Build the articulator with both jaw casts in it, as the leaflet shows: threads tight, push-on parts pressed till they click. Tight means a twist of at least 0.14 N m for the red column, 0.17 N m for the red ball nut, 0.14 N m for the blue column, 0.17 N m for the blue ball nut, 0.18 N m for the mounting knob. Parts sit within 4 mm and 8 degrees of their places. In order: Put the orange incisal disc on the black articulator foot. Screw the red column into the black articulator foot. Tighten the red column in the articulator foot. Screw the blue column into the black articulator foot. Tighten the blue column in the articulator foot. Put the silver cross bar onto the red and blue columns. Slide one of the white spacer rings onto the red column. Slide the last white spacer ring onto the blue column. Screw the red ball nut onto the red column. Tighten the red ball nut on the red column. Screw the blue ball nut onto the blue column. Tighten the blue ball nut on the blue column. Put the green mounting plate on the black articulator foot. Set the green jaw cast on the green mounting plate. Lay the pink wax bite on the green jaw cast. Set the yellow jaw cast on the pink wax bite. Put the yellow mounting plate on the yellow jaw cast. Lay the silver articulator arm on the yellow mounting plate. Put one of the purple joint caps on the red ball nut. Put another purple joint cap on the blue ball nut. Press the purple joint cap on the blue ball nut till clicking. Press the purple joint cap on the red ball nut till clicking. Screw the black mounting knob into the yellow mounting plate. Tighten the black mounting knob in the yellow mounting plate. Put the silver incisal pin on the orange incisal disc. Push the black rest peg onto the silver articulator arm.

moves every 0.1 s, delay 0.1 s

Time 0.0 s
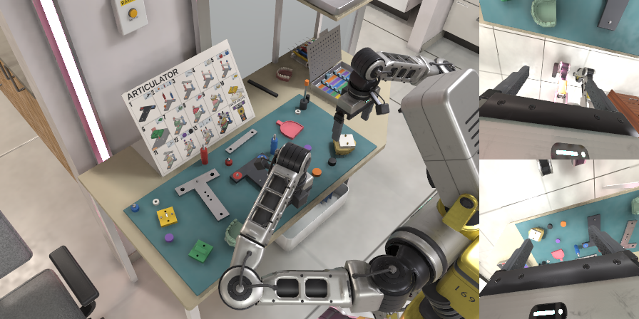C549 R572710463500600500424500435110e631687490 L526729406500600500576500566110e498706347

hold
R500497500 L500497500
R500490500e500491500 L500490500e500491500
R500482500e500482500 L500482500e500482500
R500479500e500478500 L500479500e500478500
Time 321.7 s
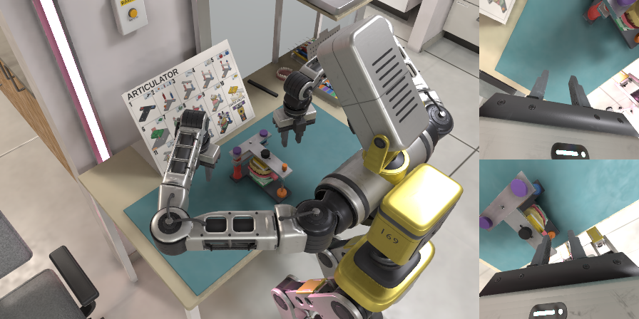C549 R536736477500600499595501530034e594674519 L469740444500600500594500466040e462695372

R514516549501513500500
R513516549501513499500
R513515550500513499500
R514515550500513500500e528508505
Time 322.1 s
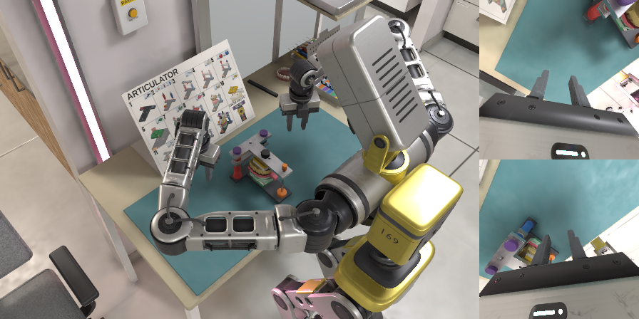C549 R541743498500600499599500511034e608679524 L469740444500600500594500466040e462695372

R514516549501513500500
R513515549501513500500
R514516550500513500500
R514515550500513500500
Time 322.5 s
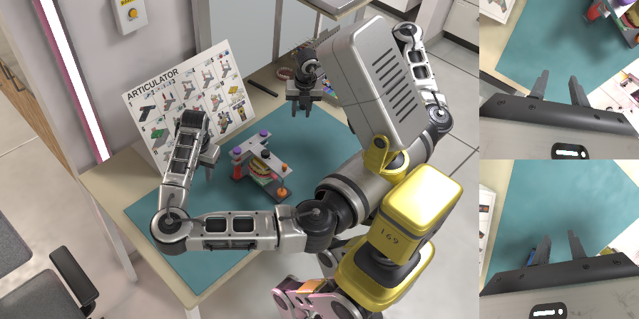C549 R547750520500600499600500491034e618684526 L469740444500600500594500466040e462695372

R514515549501513500500
R513516549501512500500
R513516549500512500500
R513515549500513500500
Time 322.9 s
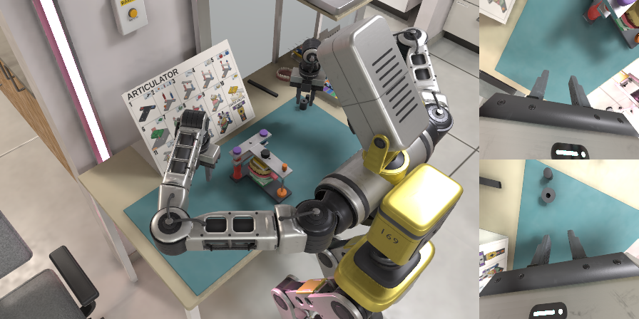C549 R553757542500600499596500472034e622688526 L469740444500600500594500466040e462695372

R513514547501513500500
R510512538501510500500
R507509529501507500500
R504505519501505500500
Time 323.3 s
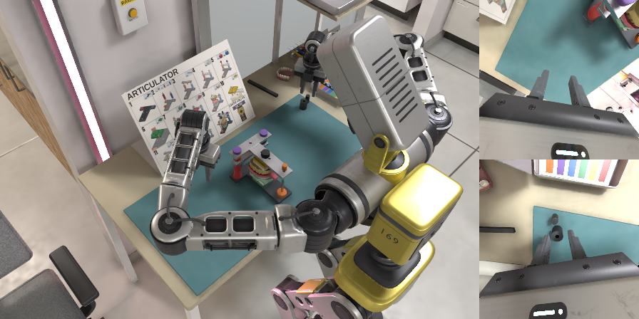C549 R558762560500600500590500457034e620692526 L469740444500600500594500466040e462695372

R502503510
hold
hold
hold
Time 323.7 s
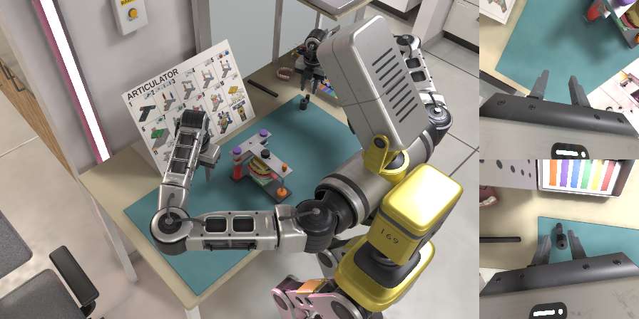C549 R558763562500600500590500456034e619692526 L469740444500600500594500466040e462695372

hold
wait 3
R501508501e498500500
R501517501500501500500
R500523501
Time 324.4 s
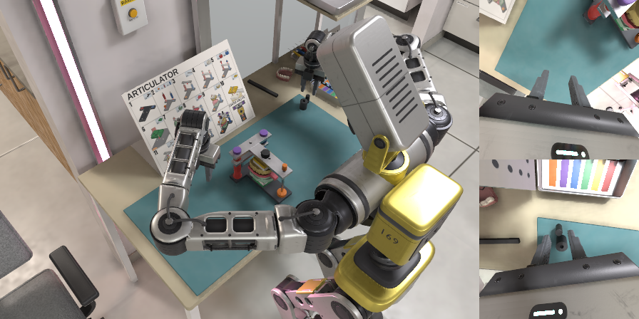C549 R559766562500600500589500455034e619693526 L469741444500600500594500466040e462695372

R500523500
R500517500
R500509500
R500504500
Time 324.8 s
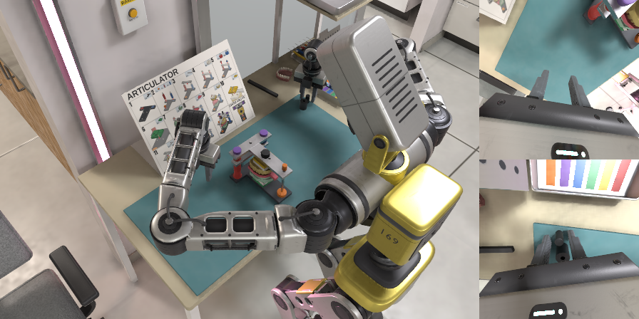C549 R559774562500600500589500455034e617696526 L469740444500600500594500466040e462695373

hold
hold
R500500500500500501466
hold
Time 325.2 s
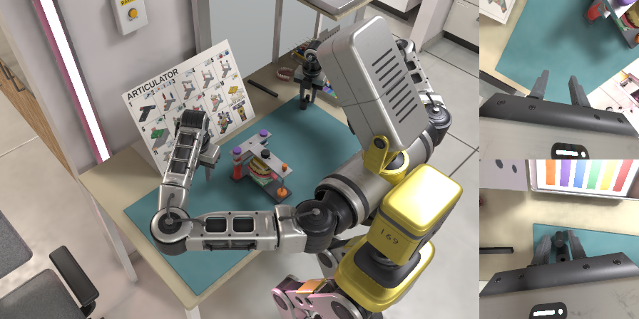C549 R559774562499600500589501455017e617697526 L469740444500600500594500466040e462695373

hold
hold
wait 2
R500490500
R500480500
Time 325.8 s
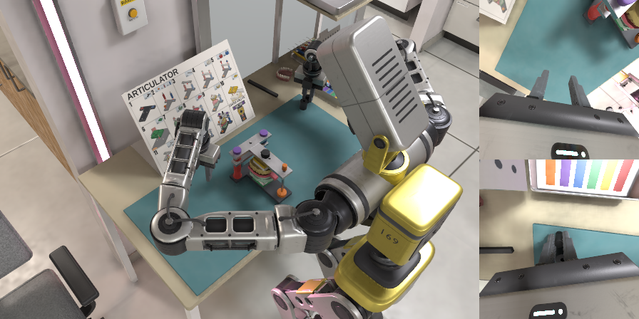C549 R559774562500600500589500455015e618696526 L469740444500600500594500466040e462695372

R498473498
R496472495
R493474490
R489479483
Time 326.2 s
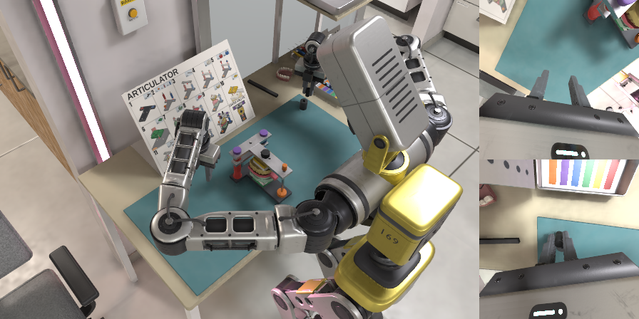C549 R558762560499600500589501455015e620691526 L469740444500600500594500466040e462695373

R484483475
R479485469
R476484464
R473483460e484488499
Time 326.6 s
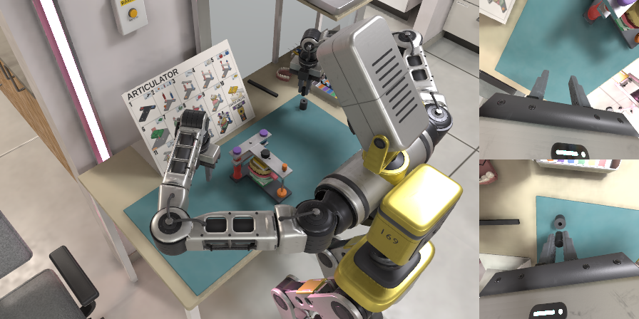C549 R549754547499600500589501455015e617687526 L469740444500600500594500466040e462695373

R472483458e480486498
R472483458
R472483458
R472482459
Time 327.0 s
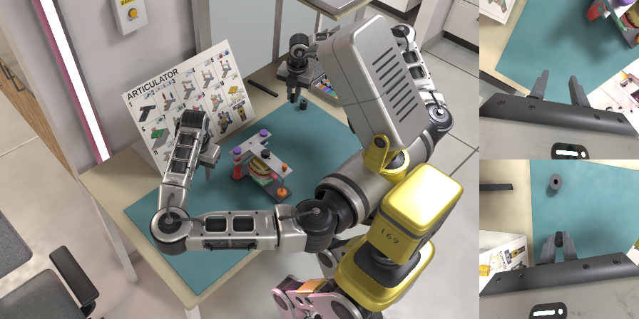C549 R538747531500600500589501455015e608682525 L469741444500600500594500466040e462695372

R472482458
R472482458
R472483458
R472483458
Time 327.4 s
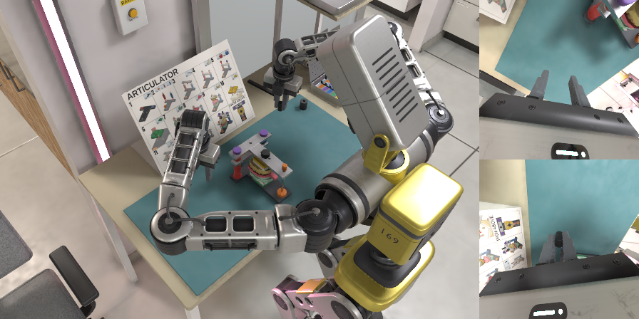C549 R526739512500600500589500455015e596677521 L469740444500600500594500466040e462695372

R471484458e467487483
R472487458
R475490462
R479493468
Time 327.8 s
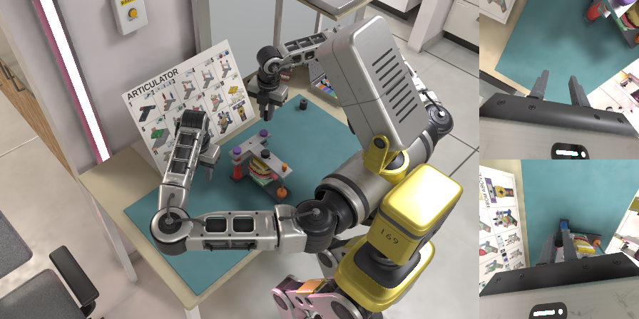C549 R514733494500600500589500455015e581673513 L469740444500600500594500466040e462695373

R484496477
R489498485
R492499489
R494500490
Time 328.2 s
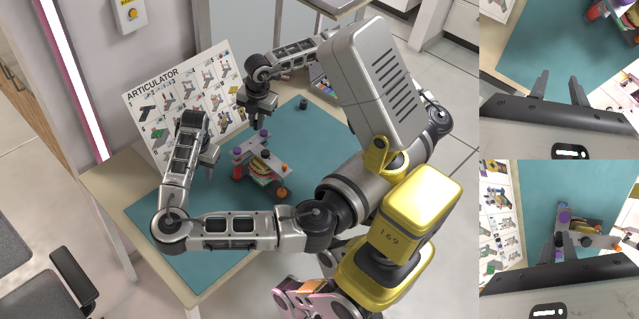C549 R507731484500600500589500455015e575672508 L469740444500600500594500466040e462695373

R494500490
R494501491
R495503494
R497505496
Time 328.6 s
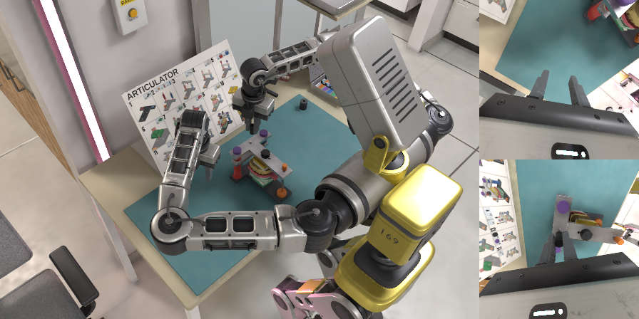C549 R505732480500600500589500455015e572673506 L469740444500600500594500466040e462695373

hold
hold
hold
hold
hold
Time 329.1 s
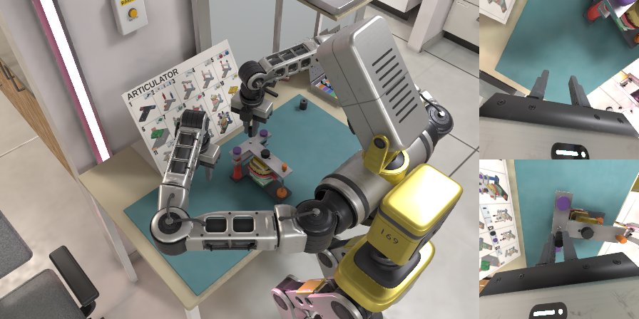C549 R504733480499600500589500455015e572673506 L469740444500600500594500466040e462695372

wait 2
R500508500
R500515500
R500517500
R500514500
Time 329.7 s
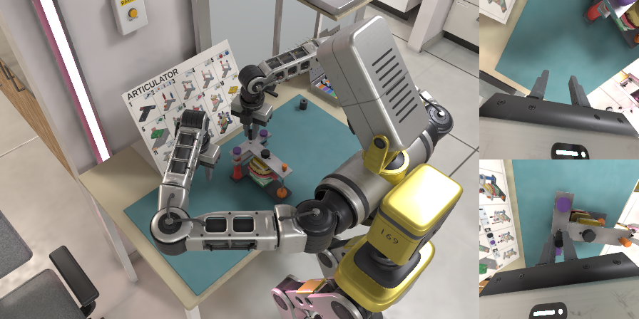C549 R504738480500600500589500455015e571675507 L469740444500600500594500466040e462695372

R500510500
R499506500
hold
R500502500
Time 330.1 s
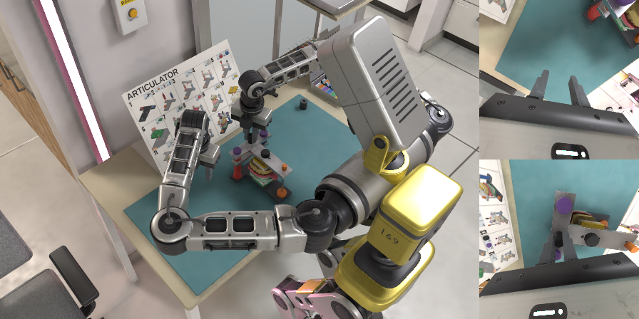C549 R504740480499600500589501455015e571677507 L469740444500600500594500466040e462695372

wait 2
R500504500
R500507500
R500509500
R500510500
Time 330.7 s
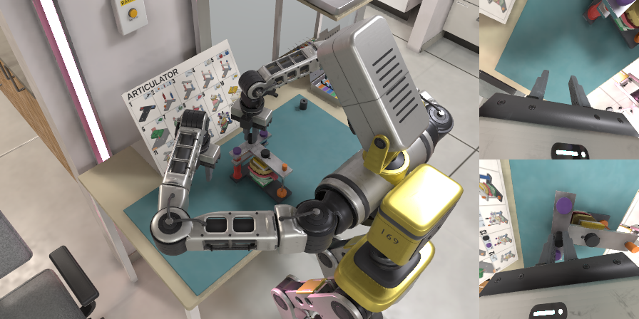C549 R504741480499600500589501455015e571677507 L469740444500600500594500466040e462695372

R500511500
R500510500
hold
R500509500
R500506500
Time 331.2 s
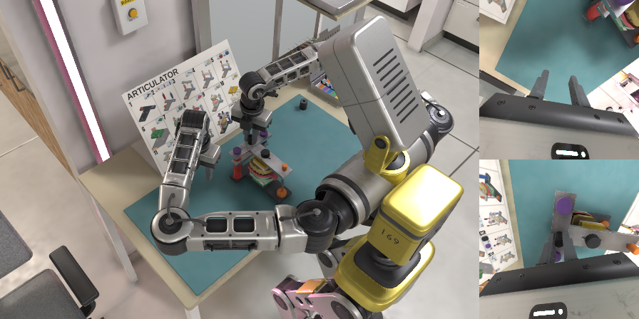C549 R504742480499600500589501455015e571677507 L469740444500600500594500466040e462695372

R500503500
R500502500
R500501500
R500500500
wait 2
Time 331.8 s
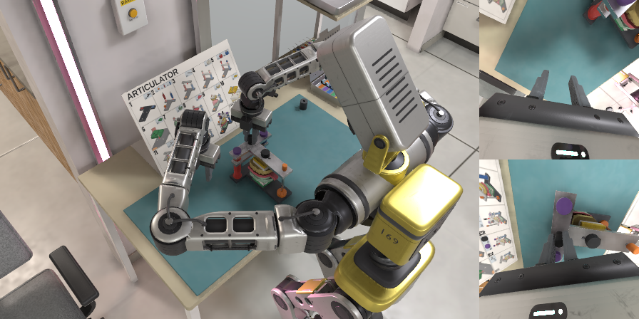C549 R504742480500600500589500455015e571677507 L469740444500600500594500466040e462695372

R500501500500500499511
hold
hold
hold
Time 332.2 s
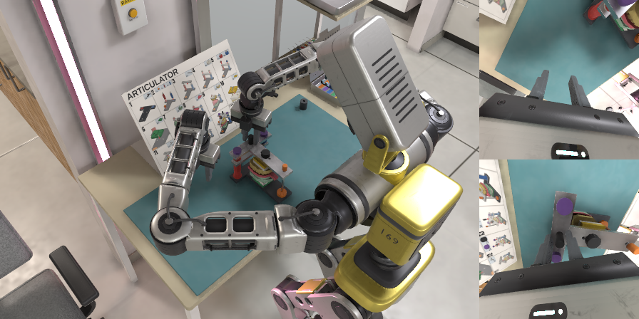C549 R504742480500600500589500455026e570677507 L469740444500600500594500466040e462695372

R500495500
R500486500
R502479501500499501500
R505476501500498500500
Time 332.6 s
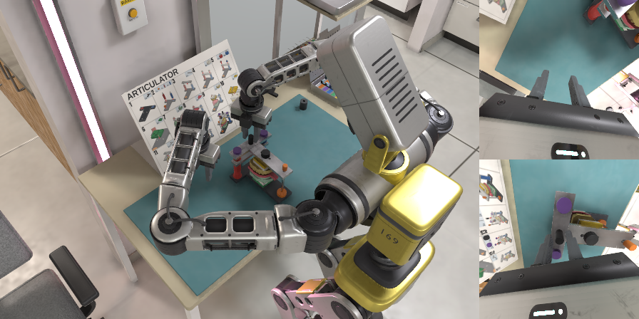C549 R505737480500600500590500455026e571675507 L469740444500600500594500466040e462695372

R512478502500496500514
R519484505500494500500
R527490507500491500500
R536494509500488500500
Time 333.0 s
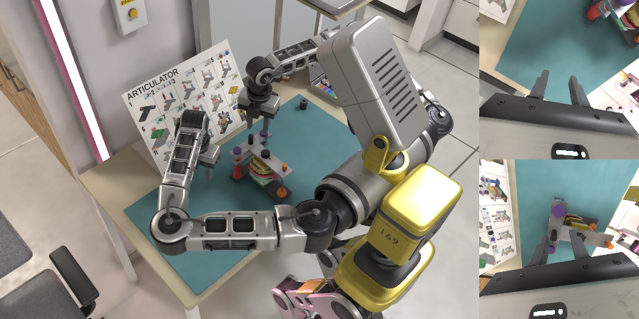C549 R515729482500600500594500466040e579671511 L469740444500600500594500466040e462695372

R543495510500486500500
R548495511500484499500
R550495511500483499500
R549495511500484499500
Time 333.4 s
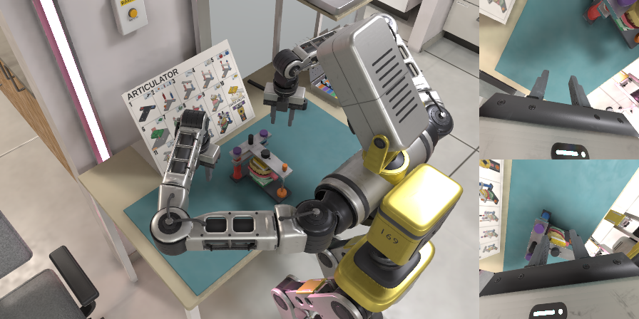C549 R533727486500600500599501486040e597670519 L469740444500600500594500466040e462695372

R544496510499486499500
R535497508499488499500
R524498505500492500500
R513499503500496500500
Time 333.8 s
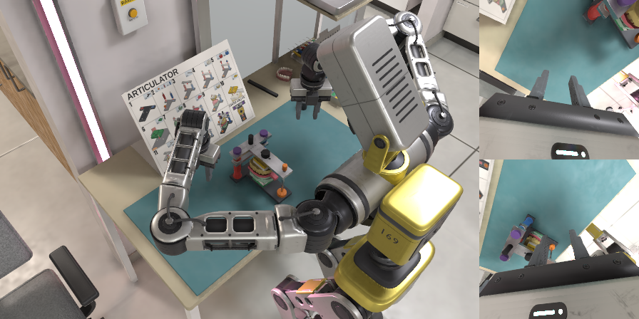C549 R549726490499600500600501505040e613672523 L469740444500600500594500466040e462695372

R506499502500498499500
hold
hold
hold
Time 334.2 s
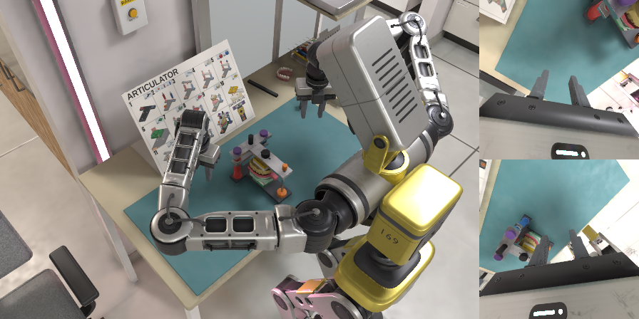C549 R550725490500600500600500506040e614673523 L469740444500600500594500466040e462695372

hold
hold
hold
hold
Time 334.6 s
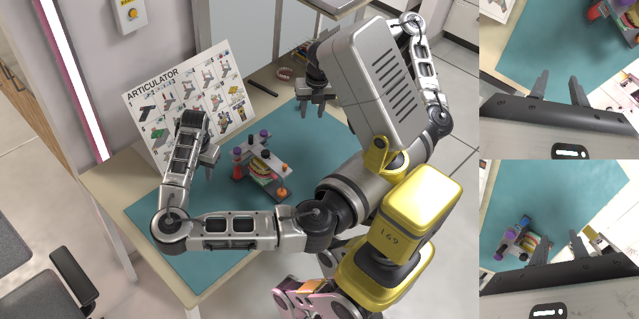C549 R550725490500600500600500506040e614673523 L469740444500600500594500466040e462695372

hold
hold
hold
hold
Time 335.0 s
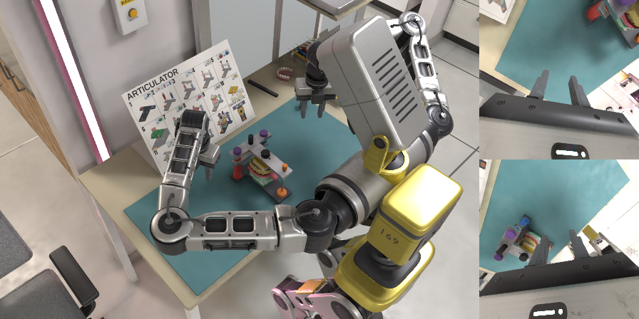C549 R550725490500600500600500506040e614673523 L469740444500600500594500466040e462695372

done
